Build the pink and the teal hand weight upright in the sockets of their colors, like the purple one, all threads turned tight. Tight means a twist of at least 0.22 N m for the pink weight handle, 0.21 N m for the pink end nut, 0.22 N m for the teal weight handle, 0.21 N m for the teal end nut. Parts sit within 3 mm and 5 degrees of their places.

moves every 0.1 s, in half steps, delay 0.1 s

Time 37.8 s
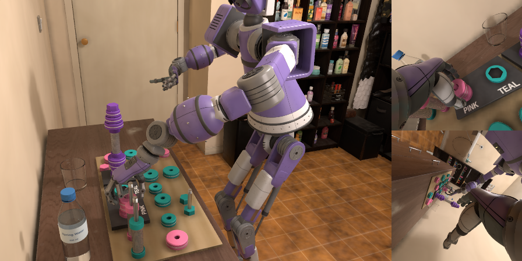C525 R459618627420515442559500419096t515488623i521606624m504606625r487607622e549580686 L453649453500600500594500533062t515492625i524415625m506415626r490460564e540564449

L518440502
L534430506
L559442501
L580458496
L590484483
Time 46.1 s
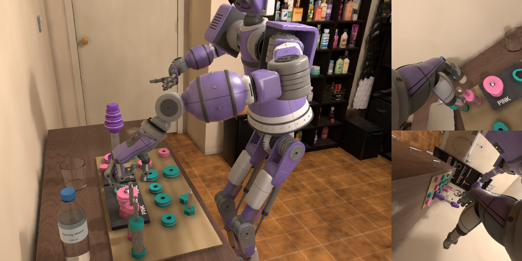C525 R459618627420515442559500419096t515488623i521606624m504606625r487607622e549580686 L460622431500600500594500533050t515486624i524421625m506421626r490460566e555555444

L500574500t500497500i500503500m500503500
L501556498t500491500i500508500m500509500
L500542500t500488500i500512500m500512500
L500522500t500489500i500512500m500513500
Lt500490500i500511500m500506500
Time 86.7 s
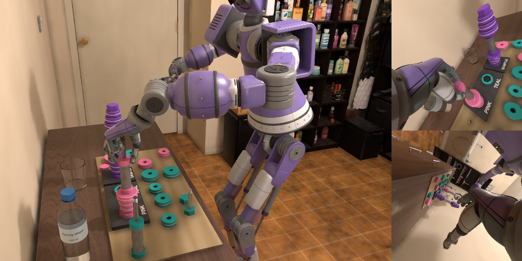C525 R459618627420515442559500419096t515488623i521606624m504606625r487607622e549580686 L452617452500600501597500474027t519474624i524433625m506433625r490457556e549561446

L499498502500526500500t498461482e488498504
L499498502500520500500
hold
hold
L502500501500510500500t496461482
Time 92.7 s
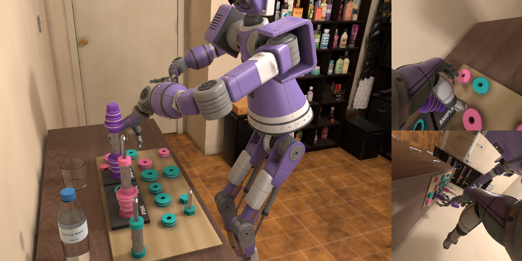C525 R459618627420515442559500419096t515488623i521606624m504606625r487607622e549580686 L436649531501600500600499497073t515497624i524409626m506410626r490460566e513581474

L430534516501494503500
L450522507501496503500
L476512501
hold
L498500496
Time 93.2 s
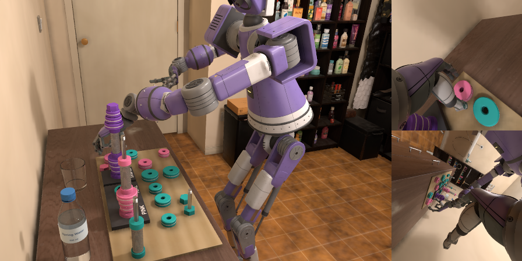C525 R459618627420515442559500419096t515488623i521606624m504606625r487607622e549580686 L423656534500600500600500501073t515497624i524409626m506410626r490460566e504584490

L498498499
L498500499t500496500i500501500m500503500
L497512501t500491500i500507500m500508500
L497526501t500487500i500511500m500512500
L497534501t500488500i500511500m500512500
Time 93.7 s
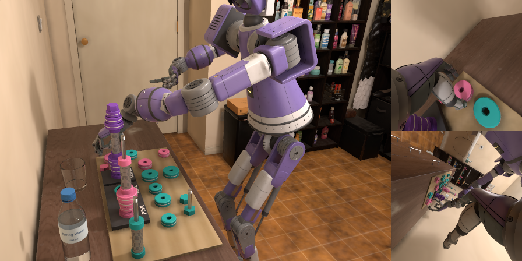C525 R459618627420515442559500419096t515488623i521606624m504606625r487607622e549580686 L422657534500600500600500501062t515491624i524414626m506415626r490460566e504585490

L500532500t500490500i500511500m500511500
L501522498t501496500i499501500m500502500
L500512500t501491499i499501499m501503498r500500498
Lt502488499i499503499m501505498r500500497
Lt501487499i500505500
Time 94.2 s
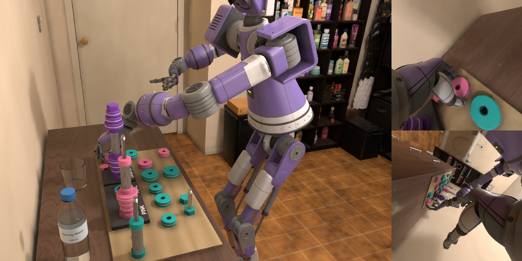C525 R459618627420515442559500419096t515488623i521606624m504606625r487607622e549580686 L422662534500600500600500501052t515487624i524421625m506421625r490460565e505588493

Lt501487499i500506500m500507499r500500497
Lt501486498i499507499r500499498
L502498501t501485498m500508499r500499498
L507480500
L517456497500498500500t502483498i499509499m500510498r500499498
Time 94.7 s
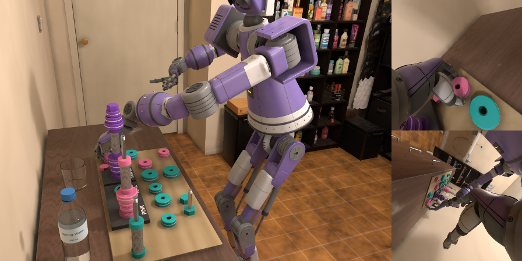C525 R459618627420515442559500419096t515488623i521606624m504606625r487607622e549580686 L422662534500600500600500501051t515486624i524421625m506420626r490459561e505588493

L535434490500496500500e512464446
L559428484500494500500t502481497i499510499m500511497e522460431
L573424477500494500500t501479496r500500499e533464426
L579426471501494498500e539466427
L578428466501492498500t501477495i499511498m500511497r500500499e541466431
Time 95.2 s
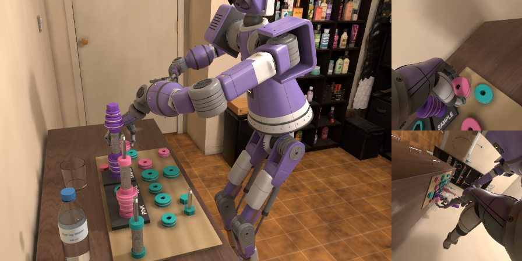C525 R459618627420515442559500419096t515488623i521606624m504606625r487607622e549580686 L436645530499600500600501505050t516486624i524421625m506421625r490458559e510581478

L576432462501492498500e543466435
L573432455498492499500t501475495i499512498m500513497r500500499e548464438
L569432450498492499500e552462443
L565432442501492498500t501473494i498513498m500514496r500499499e559460443
L557434437501492498500t502472494i498514498r500499499e564460447
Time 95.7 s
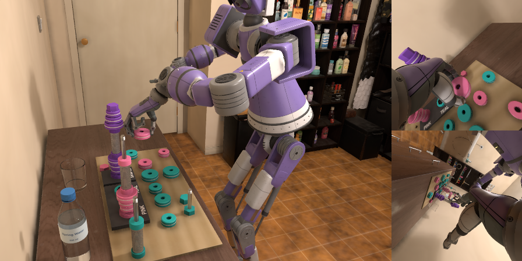C525 R459618627420515442559500419096t515488623i521606624m504606625r487607622e549580686 L456627518499600500599501513049t515486624i524421625m506422625r490458558e523572461

L549434430499492497500t502471493m500515496r500499499e568458452
L542434427499492497500t502470493i498515498r500500499e568458459
L532436420500492500500e573462462
L522436413500492500500e573466469
L511438408500492500500e569470476
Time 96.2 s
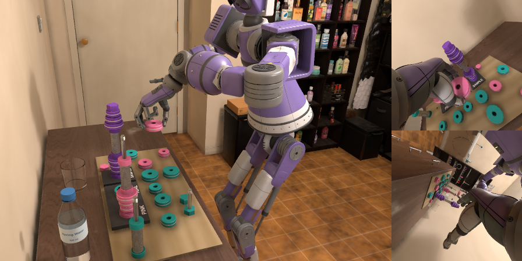C525 R459618627420515442559500419096t515488623i521606624m504606625r487607622e549580686 L468610498500600500598500520049t515485624i524421626m506422625r490457556e542561448

L499442408500492500500e556474484
L487448405501492498500e544480488
L478452406500492500500e525482495
L468460407498492499500
L460464408498492499500
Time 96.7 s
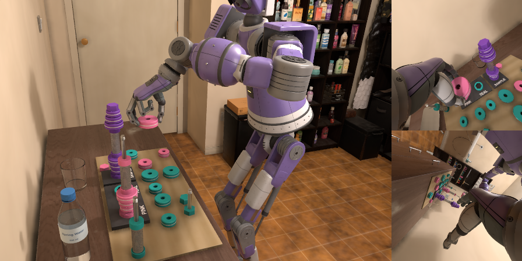C525 R459618627420515442559500419096t515488623i521606624m504606625r487607622e549580686 L465596473500600500596500527049t515485624i524421626m506422625r490457556e556555444

L452472413499492502500
L449480418499494502500
L459496439499496502500
L471506461
L485506483
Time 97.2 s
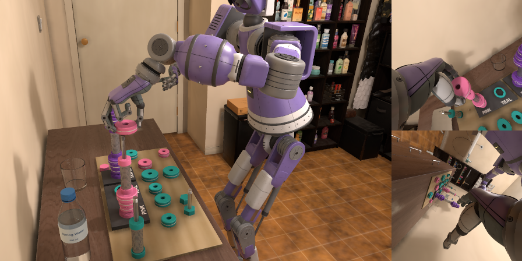C525 R459618627420515442559500419096t515488623i521606624m504606625r487607622e549580686 L455592453500600500595500533049t515485624i524421626m506422625r490457556e551554445

hold
hold
L501498503500498500500
hold
Lt503470493r500500499
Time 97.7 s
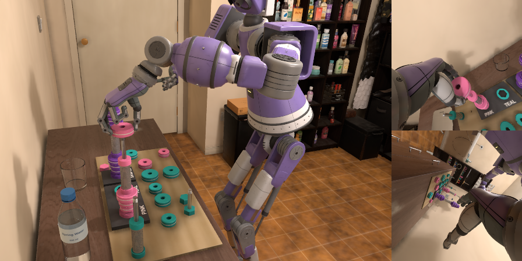C525 R459618627420515442559500419096t515488623i521606624m504606625r487607622e549580686 L453593451500600500594500534049t515485624i524421626m506422625r490457556e550555445

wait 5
L502500501
L502504501
L502512501
L502522501
L500538500
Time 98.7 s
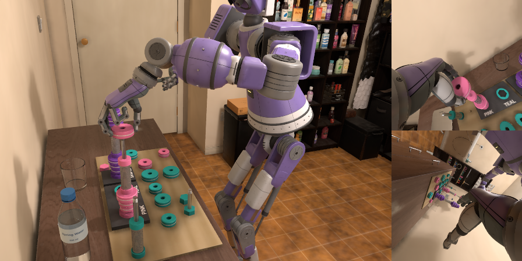C525 R459618627420515442559500419096t515488623i521606624m504606625r487607622e549580686 L453594451500600500594500534049t515485624i524421626m506422625r490457556e550555445

L500548500e503510499
L502556501e503512499
L502554501t503477495i499511498m500511497e500514500
L502544501t501492499i500504499m500504499
L500526500t500501500i500499500m500499500
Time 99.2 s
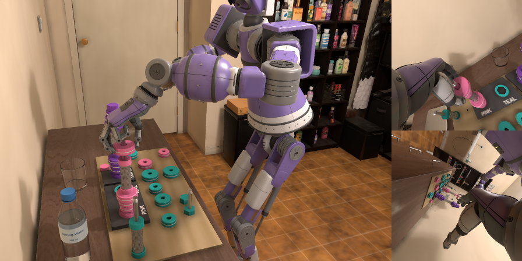C525 R459618627420515442559500419096t515488623i521606624m504606625r487607622e549580686 L453608451500600500594500534049t515485624i524421626m506422625r490457555e550559445

L500512500t499501500m500499500
Lt500501500i500498500m500498500
Lt500502500i500498500m500498500
Lt500506500i500495500m500495500r500501502
Lt500508500i499492500m500491500r500501505
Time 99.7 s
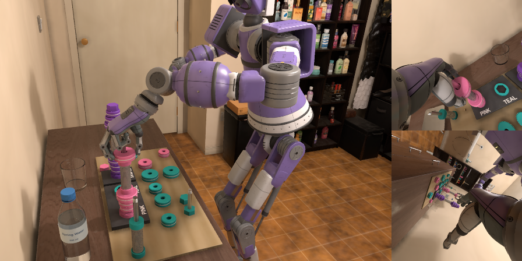C525 R459618627420515442559500419096t515488623i521606624m504606625r487607622e549580686 L453612451500600500594500534056t515489624i525418625m506418625r490457556e550560445

Lt500506500i499494500m500494500r500501506
Lt500501500i499499500m500499500r500501506
L500484500t500498500i500502500r500501505
L500462500r500501504
L504434505500502500500
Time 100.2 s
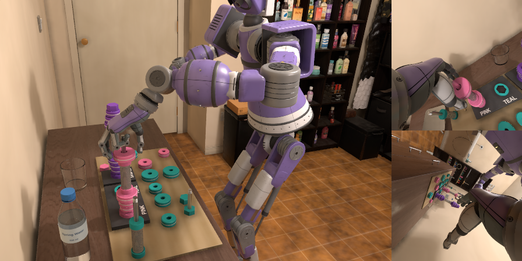C525 R459618627420515442559500419096t515488623i521606624m504606625r487607622e549580686 L453609451500600500594500534066t515494624i524413626m506413625r490459564e550560445

L508418513500504500500
L518424527500506500500
L527450542
L531486562501504498500
L534518575501506498500e511498498
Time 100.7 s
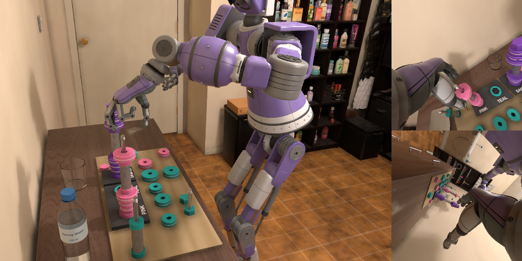C525 R459618627420515442559500419096t515488623i521606624m504606625r487607622e549580686 L457593459499600500595501530065t515493624i524414626m506413625r490460566e553555445

L532546582500506500500
L525558582500506500500
L521568581501506498500
L513570578501506498500
L506570574500506500500
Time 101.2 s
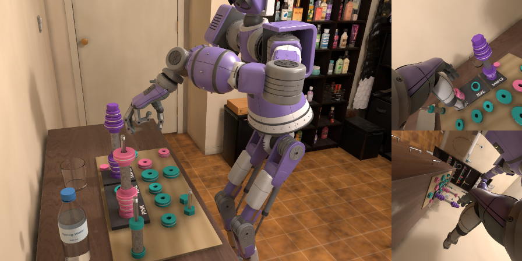C525 R459618627420515442559500419096t515488623i521606624m504606625r487607622e549580686 L464607480500600500597500525065t515493624i524414626m506413625r490460566e553558445

L505574575500508500500
L500574572500508500500e457532517
L497574570500506500500e451534523
L491576571500506500500e448542528
L487574570500506500500e449546533
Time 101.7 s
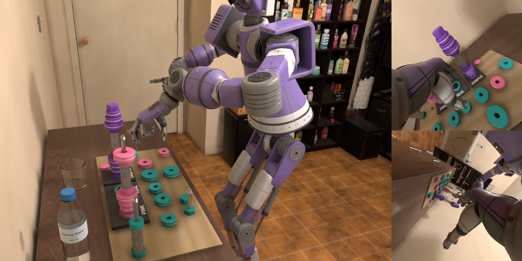C525 R459618627420515442559500419096t515488623i521606624m504606625r487607622e549580686 L464627500500600500598500519065t515493624i524414626m506413625r490460566e541567449

L483574568502506501500e450548539
L482576567502506501500
L477576567500506500500
L472570563500506500500
L476560551
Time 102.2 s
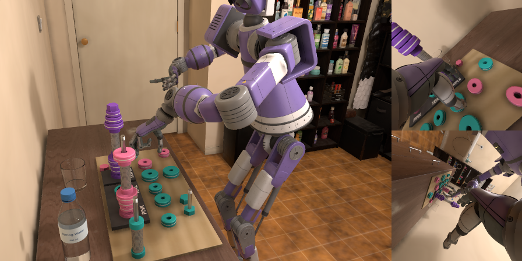C525 R459618627420515442559500419096t515488623i521606624m504606625r487607622e549580686 L459647519500600500599500513065t515493624i524414626m506413625r490460566e528581460

L482546534
L489524517e488510518
L497510505
L498500499499502502500
hold
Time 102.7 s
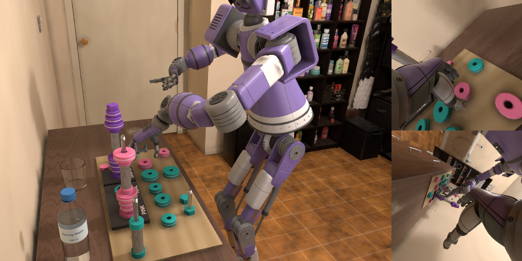C525 R459618627420515442559500419096t515488623i521606624m504606625r487607622e549580686 L455656525500600500599500512065t515493624i524414626m506413625r490460566e522587468

L501500498500500500500t500499500m500501500
L498508499t500494500i500506500m500507500
L498522499t500488500i500511500m500512500
L498530499t500488500i500511500m500512500
L498534499t500489500i500512500m500512500
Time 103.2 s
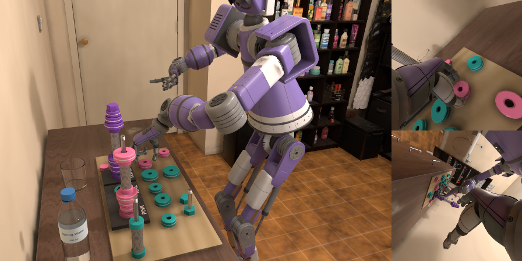C525 R459618627420515442559500419096t515488623i521606624m504606625r487607622e549580686 L455659525500600500599500512048t515485624i524422626m506422626r490460566e522588468

L500524500t500499500i500506500m501500500
L502514501t501494499i499503499m500503499
Lt502483497i499507498m500506497r500500498
Lt503473493i498512497m500512496r500500497
Lt503473493i498513497
